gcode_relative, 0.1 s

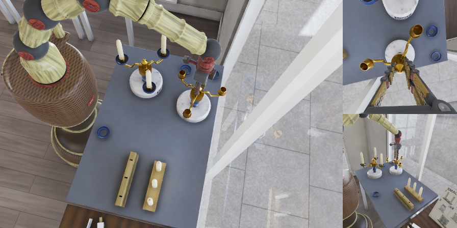R 699 185 206, 0 0 -100, 4 100 0, 28. Camera 762 -411 1247, -11 38 -92, 92 39 5

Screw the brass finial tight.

G91 G1 X-0.2 Y0.3 Z0.0 A-0.1 B-0.2 C-12.3 S18.5
